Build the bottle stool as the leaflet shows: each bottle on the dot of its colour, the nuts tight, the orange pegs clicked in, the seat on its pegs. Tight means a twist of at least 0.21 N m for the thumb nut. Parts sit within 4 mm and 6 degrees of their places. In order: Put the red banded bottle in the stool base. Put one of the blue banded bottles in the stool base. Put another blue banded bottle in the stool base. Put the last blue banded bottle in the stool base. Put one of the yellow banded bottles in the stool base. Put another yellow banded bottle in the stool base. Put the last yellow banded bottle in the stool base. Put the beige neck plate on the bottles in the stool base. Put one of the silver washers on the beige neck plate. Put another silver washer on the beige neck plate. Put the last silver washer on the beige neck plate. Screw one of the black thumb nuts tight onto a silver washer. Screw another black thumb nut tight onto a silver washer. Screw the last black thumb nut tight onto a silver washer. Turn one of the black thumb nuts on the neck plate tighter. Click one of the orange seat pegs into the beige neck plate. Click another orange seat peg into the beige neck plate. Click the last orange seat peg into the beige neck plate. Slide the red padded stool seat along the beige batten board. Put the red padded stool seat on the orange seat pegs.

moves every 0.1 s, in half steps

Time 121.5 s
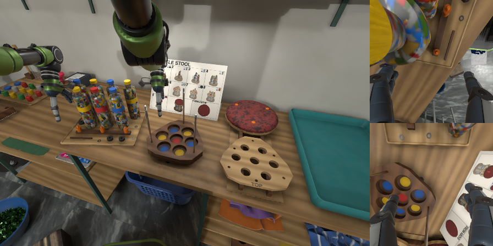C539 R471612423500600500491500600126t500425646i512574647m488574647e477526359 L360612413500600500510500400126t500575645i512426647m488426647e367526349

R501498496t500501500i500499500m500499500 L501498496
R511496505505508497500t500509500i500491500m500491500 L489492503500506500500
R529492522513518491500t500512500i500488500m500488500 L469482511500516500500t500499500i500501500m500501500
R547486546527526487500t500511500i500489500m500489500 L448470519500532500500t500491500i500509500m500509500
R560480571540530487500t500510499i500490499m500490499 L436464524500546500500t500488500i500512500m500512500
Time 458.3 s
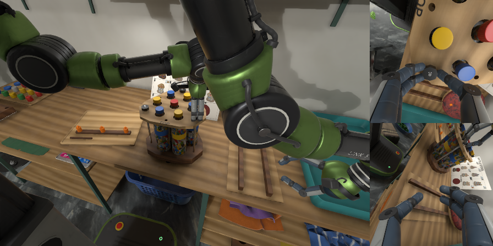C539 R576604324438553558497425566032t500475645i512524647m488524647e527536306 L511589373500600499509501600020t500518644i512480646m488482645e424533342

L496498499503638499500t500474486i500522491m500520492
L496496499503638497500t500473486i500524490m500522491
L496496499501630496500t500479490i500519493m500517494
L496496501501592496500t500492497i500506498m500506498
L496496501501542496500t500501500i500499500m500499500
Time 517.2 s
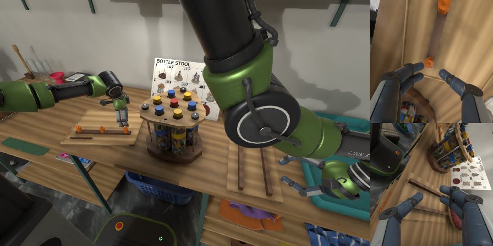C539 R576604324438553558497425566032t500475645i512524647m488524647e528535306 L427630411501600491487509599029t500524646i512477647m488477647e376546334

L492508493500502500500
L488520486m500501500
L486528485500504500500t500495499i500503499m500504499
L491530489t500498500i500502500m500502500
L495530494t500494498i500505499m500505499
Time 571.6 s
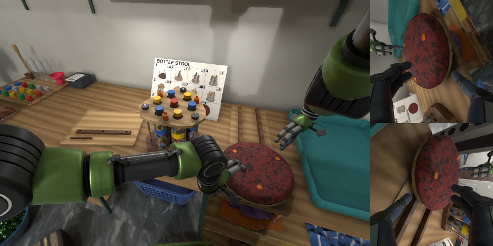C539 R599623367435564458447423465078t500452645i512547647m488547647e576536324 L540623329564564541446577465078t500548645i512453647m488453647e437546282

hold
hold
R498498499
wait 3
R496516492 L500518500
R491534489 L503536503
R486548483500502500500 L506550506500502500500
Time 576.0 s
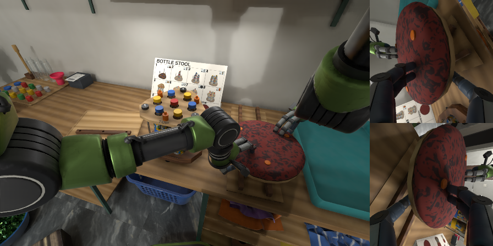C539 R593606369433562458448421467062t500459644i512539647m488539647e570540318 L548607341567562541448579467062t500542644i512462646m488462646e443546285

R507380544 L514378550
R505378545 L511378552498500506500
R495382549 L502380555
R482386553504502493500 L487386561498502506500
R459400558 L465400567
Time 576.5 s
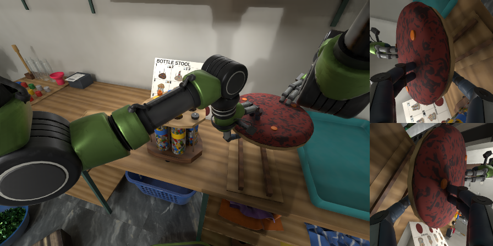C539 R593581380433562459447421467062t500459644i512538647m488539647e573536325 L548582353567562541447579468062t500542644i512462646m488462646e448546289

R437418562 L445416571
R415442566506502494500 L423440573
R400460565 L406460574498502506500
R389478562 L396480572
R385490561504502493500 L391490569498502508500
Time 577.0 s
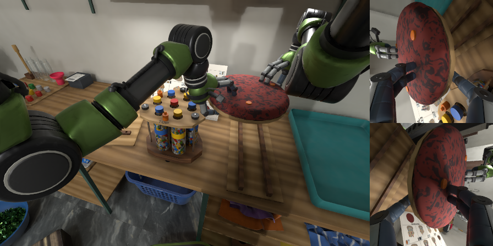C539 R575571395432562460447422468062t500459644i512538647m488538647e569534333 L530572369568561540447579469062t500542644i512462646m488462646e445546290

R382496558 L389496568
R382498558506502494500 L389498568498502508500
R382498558506502494500 L391498569
R382498558506502494500 L391498569
R382498558 L391498567
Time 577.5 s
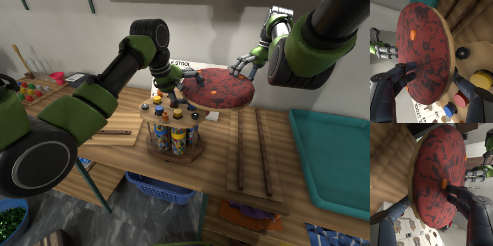C539 R551571409432562461447422469062t500459644i512538646m488538647e561531340 L505572384569561539446579470062t500542644i512463646m488462646e442546290

R387498555506502494500 L394498564496500507500
R402496545 L412498554
R423498533 L433498542496500507500
R451498516 L461498526498500508500
hold
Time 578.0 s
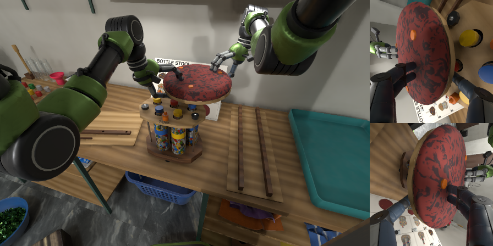C539 R535571418431562462446422469062t500459644i512538646m488538647e555527347 L489572393569561538446579471062t500542644i512463646m488462646e441546295

R489498496504500495500
hold
R493498496504500493500
L504500501
hold
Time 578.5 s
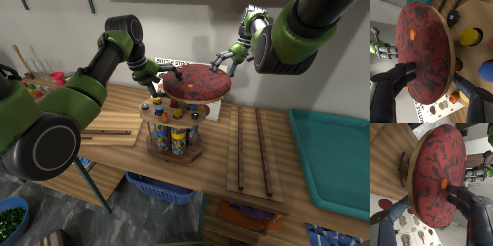C539 R535571419431562463446422469062t500459644i512538646m488538647e555526348 L489571393569561539446579471062t500542644i512462646m488462646e441546295

hold
hold
hold
R474500483 L485498489
R453500471 L465500477
R431500460502498494500 L444500466494498506500
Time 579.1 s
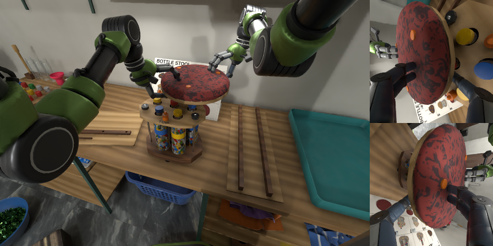C539 R533571417431562463446422469062t500459644i512538646m488538647e554528346 L486572392569561539446579471062t500542644i512463646m488462646e440546293

R420500454 L433498458
R415500451 L426498454
R415502451502498494500 L428502455493498508500
R427508459 L440506463
R441514467 L454514471
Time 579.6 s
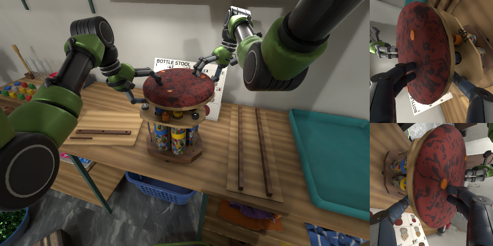C539 R516572408431561461447421470062t500459644i512538646m488538647e547533339 L470572383568562539446579469062t500542644i512463646m488463646e438546283

R463524478504498495500 L474524483
R479530487 L490532493
R490530491 L501532498
R494526494 L504528499
R494522494 L504522499
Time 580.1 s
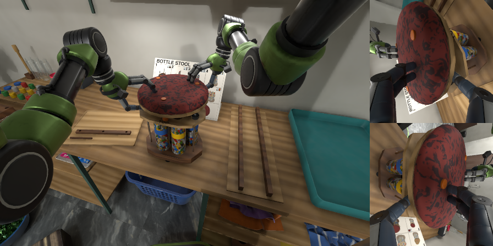C539 R513578406431561461447421470062t500459644i512538646m488538647e546534336 L467578381568562538446578469062t500542644i512463646m488462646e438546280

R494518494 L504520499
R494516494 L504518499
R494516494 L504516499
L504512499
hold
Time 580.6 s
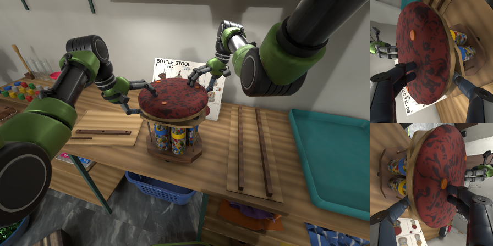C539 R513581406431561461447421470062t500459644i512538646m488538647e546534336 L467581381568562539446579469062t500542644i512463646m488462646e438546279

hold
R494500494 L504500501
R494498494t500526495i500477495m500476494 Lt500473495i500524495m500523495
Rt500509499i500492499m500492499 L504498501t500491499i500508499m500508499
Rt500499500i500501500m500501500 Lt500501500i500499500m500499500
Rt500498500i500503500m500503500 Lt500502500i500498500m500498500
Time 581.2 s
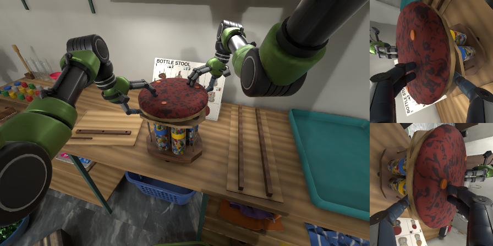C539 R512581406432562461447421469065t500457644i512539646m488539646e546534336 L467581381568563538446578469065t500544644i512462646m488462646e438546279

Rt500498500i500504500m500504500 Lt500502500i500496500m500496500
Rt500498500i500505500m500505500 Lt500502500i500495500m500495500
Rt500496501i500508500m500508500 L503500499t500504500i500491500m500491500
Rm500506500 Lt500504501m500492500
Ri500503500m500503500 Li500496500m500496500
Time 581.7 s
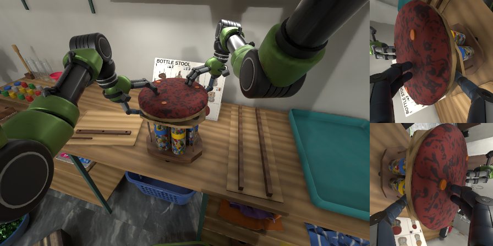C539 R512581406433563461445423468079t500451645i512546646m488546646e545535335 L467581381566565538444576468078t500549645i512454646m488453646e438546280

R501498498t500501501 Lt500499501
hold
hold
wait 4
R503498499 L497498497
R515496507 L485498489
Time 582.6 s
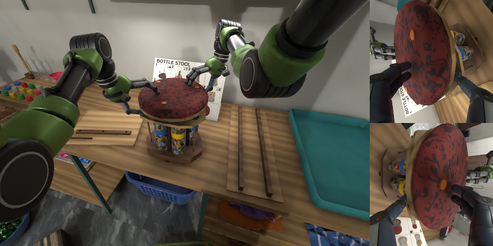C539 R512581406433563461445423468078t500452646i512547646m488547646e545535335 L467581381566565537444576468078t500548645i512453646m488452646e438546280

R532496518 L467496479
R550494528 L451496468
R561494533 L440494463
R570490538 L431492458
R574484540 L428486457
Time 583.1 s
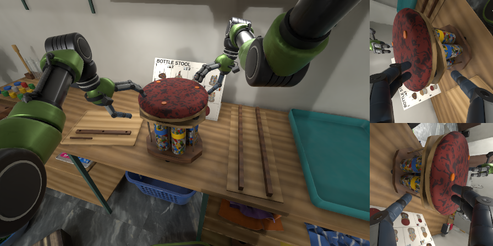C539 R524580413433563461445422468078t500452646i512547646m488547646e549531341 L455580374566565537444576468078t500548645i512453646m488452646e439546275

R570468538 L429470457
R563452534 L437454462
R550448528501500498500 L449448468
R538452520 L462454476
R522468511 L478470485
